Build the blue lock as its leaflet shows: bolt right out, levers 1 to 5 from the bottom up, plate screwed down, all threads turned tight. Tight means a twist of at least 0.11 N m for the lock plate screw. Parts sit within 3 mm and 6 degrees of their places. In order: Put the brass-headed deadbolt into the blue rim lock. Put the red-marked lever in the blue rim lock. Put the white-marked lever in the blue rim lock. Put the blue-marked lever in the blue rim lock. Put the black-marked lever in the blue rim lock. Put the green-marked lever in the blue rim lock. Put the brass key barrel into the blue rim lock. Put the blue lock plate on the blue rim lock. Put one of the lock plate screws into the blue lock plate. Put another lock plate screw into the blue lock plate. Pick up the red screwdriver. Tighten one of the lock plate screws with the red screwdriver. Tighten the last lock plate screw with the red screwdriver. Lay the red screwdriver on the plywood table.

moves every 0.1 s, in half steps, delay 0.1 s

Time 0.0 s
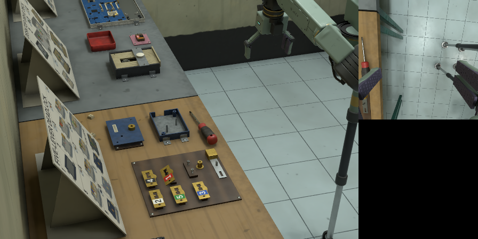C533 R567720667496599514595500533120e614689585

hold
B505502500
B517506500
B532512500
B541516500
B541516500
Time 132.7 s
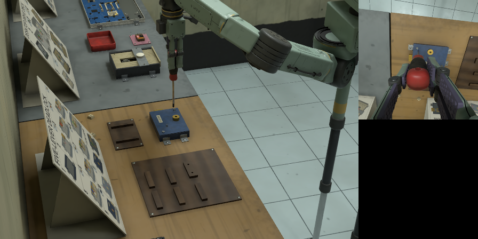C533 R494720659500600499539500408031e558684600

R500504504500414500500e500498500
R498500498502398500500e500502498
R498500500502396500500e498506498
R500498498500392500500
R500498500498392500500e498500502
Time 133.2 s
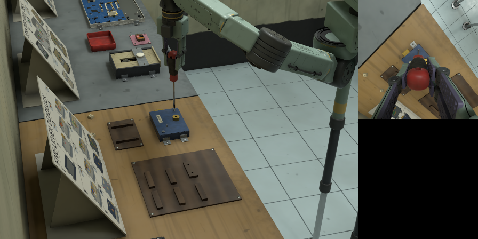C533 R494721660500600500594500465031e558683600

R500500498500392500500
R498502500500394500500e496508498
R500500498500394500500e498502500
R500498500500392500500e496508498
R500498498500392500500e502498500
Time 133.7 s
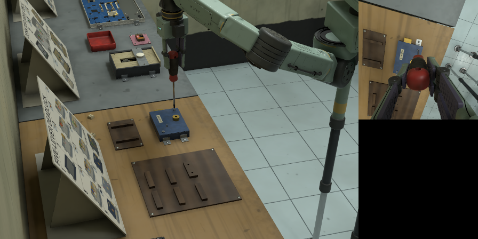C533 R494721659500600500581500559031e558683600

R500500500500396500500e498504500
R502500498498392500500e502496500
R502500500498394500500e500498500
R502498498500392500500e502496500
R500500500500394500500e500504498
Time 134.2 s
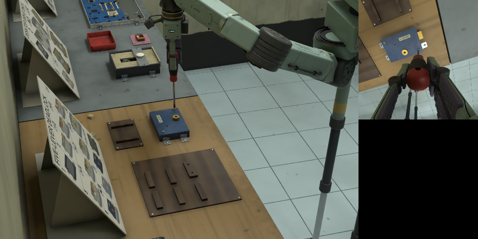C533 R494721659500600500497500600031e558683600

R500500500500394500500e500500500
R500500500500394500500e500502500
R502500500500396500500e502500500
R502500500500394500500e498504498
R502498500498392500500e500500500
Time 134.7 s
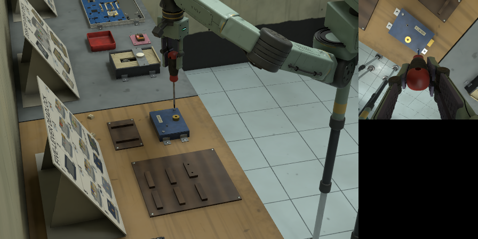C533 R494721659500600500415500553031e558683600

R500498500500402500500
R500500500500436500500
hold
R500500500500496500500
hold
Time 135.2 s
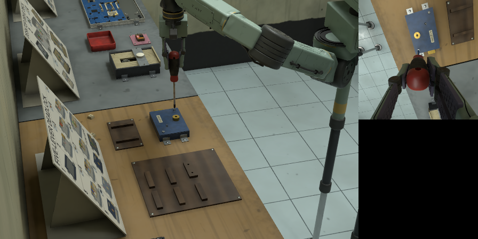C533 R494721659500600500400500499031e559681600

hold
R500500500
R500502500
R500506500
R500506500
R500506500
R500506500500504500500
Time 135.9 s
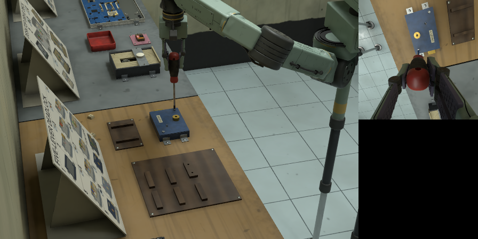C533 R494722659500600500400500499031e559681600

R500506500500524500500
R500506500500548500500
R498504500500560500500
R498504500500558500500
R500504500500538500500
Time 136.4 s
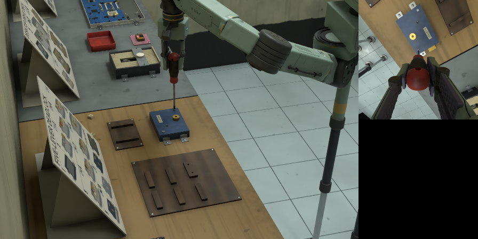C533 R494723659500600500405500532031e558684599

hold
hold
hold
R498504500500546500500
R498502500500594500500e482534496
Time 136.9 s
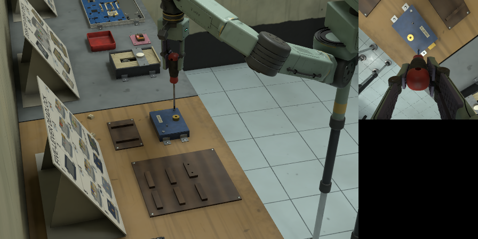C533 R494723659500600500411500546031e557686599

R498502500500612500500
R498502500500614500500
R498502500500614500500e494512500
R498502500500616500500
R500502500500616500500e500500500
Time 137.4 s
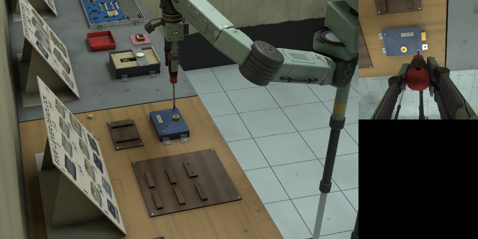C533 R494723659500600500492500600031e554692599

R500502500500616500500e502496500
R500502502500614500500e500500500
R500502502500616500500e500498500
R498502502500614500500
R500502500500614500500e502496500
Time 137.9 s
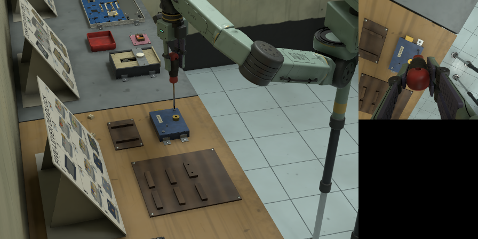C533 R494723660500600500583500556031e553692599

R500502500500612500500
R500502500500616500500e502496500
R500502502500616500500e500496502
R500502502500612500500e500500500
R500502500500614500500e502498500
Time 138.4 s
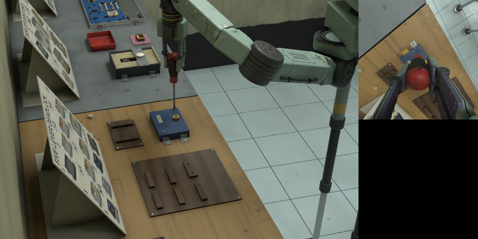C533 R494723660500600500591500458031e553692599

R500502500500618500500
R500502500500614500500e502498498
R500502500500614500500e502498498
R502502500500614500500e504496498
R502500500500606500500e504494500
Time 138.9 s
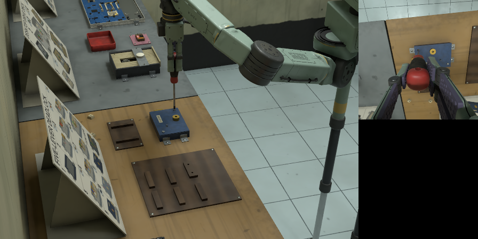C533 R494723660500600500508500400031e553692599

R500498500500564500500
R500496500500512500500
R500496500500452500500
R500496500500410500500
R498498500500392500500
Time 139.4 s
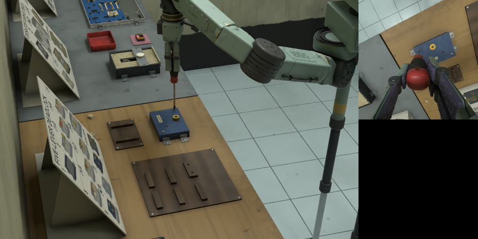C533 R494723660500600500493500400031e554690599

R498498500500384500500e510478504
R498498500500386500500
R500500500500386500500
R500498500500386500500e506488502
R500498500498384500500e502498500
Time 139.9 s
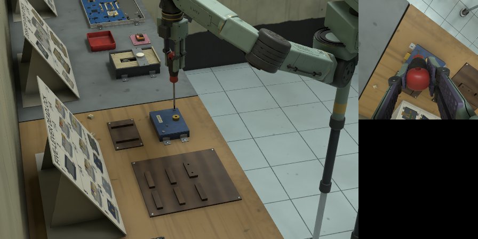C533 R494722660500600500583500444031e558684600

R498500500500386500500e498504498
R498500500500388500500e502498500
R500500498500386500500e500502498
R500500498498386500500e502498500
R500500500498386500500e500500500
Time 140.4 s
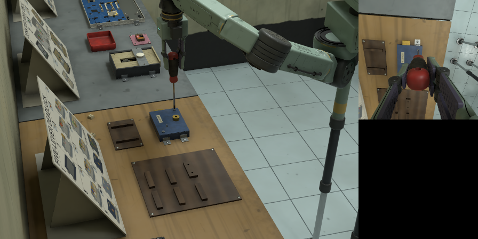C533 R494722660500600500590500543031e558684600

R500498500498386500500e502498500
R500498500500386502500e500502498
R500500498500386500500e504498498
R502500498500384500500e500502498
R502500498500384500500e502498500
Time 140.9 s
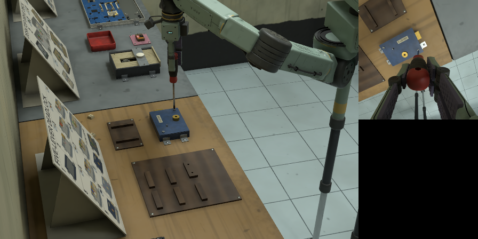C533 R494722659500600500508500600031e558683600

R502500500500386500500e498502500
R500500500500388500500e500496502
R500498500500384500500e502494502
R502500500498392500500e498502500
R502502500500416500500
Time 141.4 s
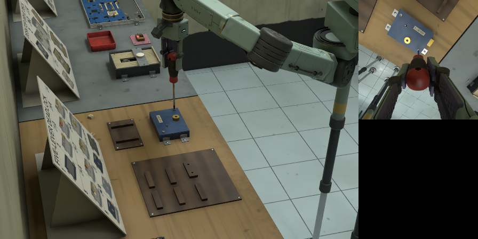C533 R494722659500600500418500557031e559683600

R500506502500446500500
R500504500500472500500
hold
hold
R500502500500546500500
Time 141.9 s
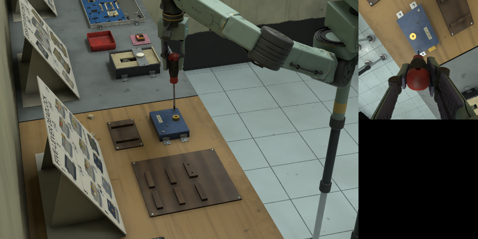C533 R494723659500600500403500525031e559682600

R500502500500594500500
R498502500500616500500e478544494
R498502500500616500500
R498502500500614500500
R498504500502616500500
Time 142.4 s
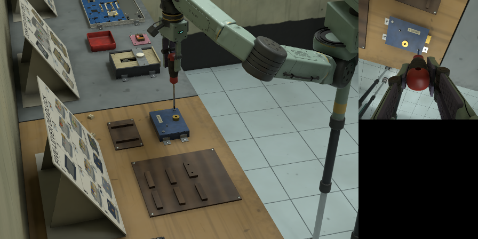C533 R494723659500600499455500589031e555689599

R498502500502614500500e496508498
R498502500500614500500
R500504502500614500500e502496500
R500504502500616500500
R500504500500614500500e502498500
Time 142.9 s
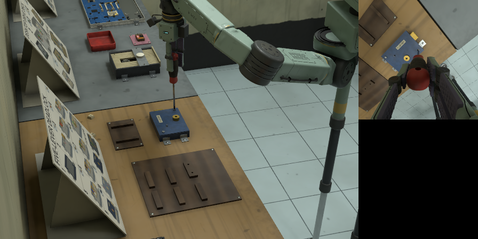C533 R494723659500600500554500584031e554692599

R498502500500616500500e502498500
R500504500500614500500e498502500
R500504502500614500500e500498500
R500502502500614500500
R500502500500616500500e502498500
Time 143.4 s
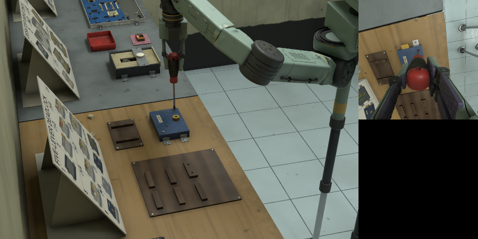C533 R494723660500600500600500495031e554692599

R500502500500616500500e500500500
R500504500500616500500e502498498
R500502500500616500500e500500500
R500502500500614500500e500502500
R500502500500614500500e502498500
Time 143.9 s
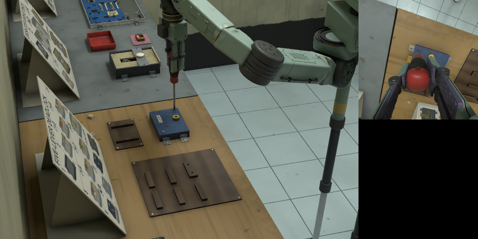C533 R494723660500600500545500411031e554692599

R500500500500606500500
R500498500500564500500
R500496500500510500500
R500496500500452500500
R500496500500408500500e516468500
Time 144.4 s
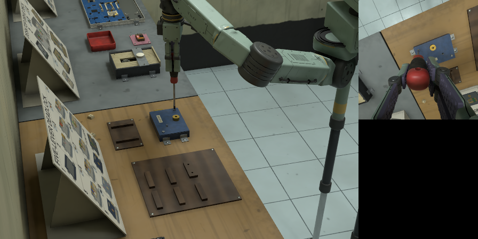C533 R494723660500600500494500400031e553693599

R500498500500388500500
R498498500500386502500e512476502
R498500500500388502500
R500500500500386500500
R500500500500384500500e510480504
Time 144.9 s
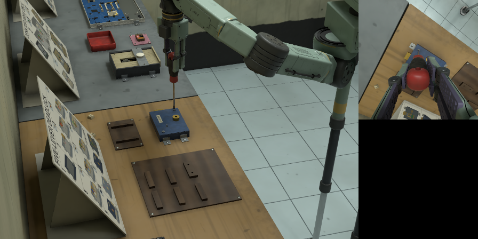C533 R494723660500600500581500442031e557686600

R500498500500386500500e504492502
R498500498500388500500e500500500
R498500498500386500500e500498500
R500500500500388500500e498502500
R500498500500386500500e500498500
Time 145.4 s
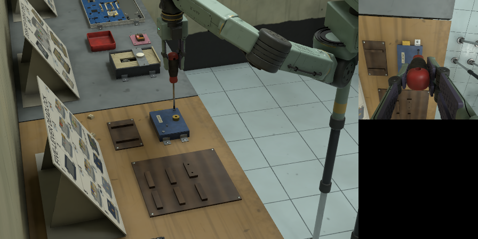C533 R494723660500600500591500542031e558683600

R500498500500386500500e500500500
R500498498498384500500e502498500
R500500498498386500500e500502500
R500500500500388500500e502498500
R502500500500386500500e502500498
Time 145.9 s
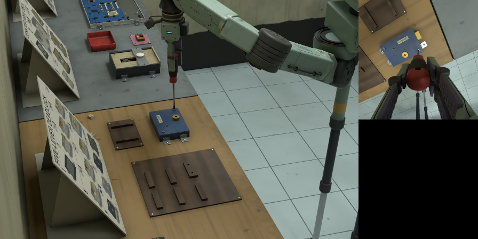C533 R494723659500600500510500599031e558683600

R502500500500384500500e502496500
R502500500500386500500e504494500
R500500500500386500500e498506498
R502498500500386500500e498502500
R500500500500390500500e496508498
